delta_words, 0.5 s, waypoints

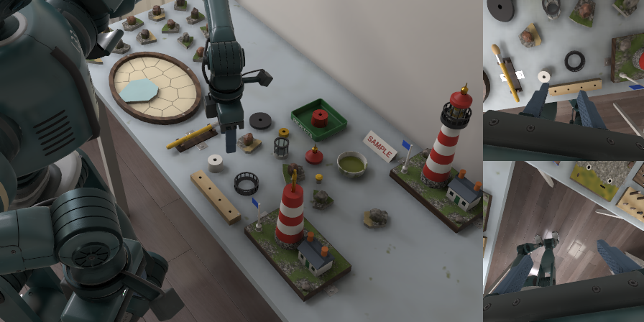R -151 674 345, 0 100 0, -26 0 -97, 110. L -34 908 910, 0 100 0, 21 0 -98, 49. Base. Camera 1850, 0 73 68, 100 1 0

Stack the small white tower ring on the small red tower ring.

R right 0 L left 31 down 88 away 41 cw 1 B500500500
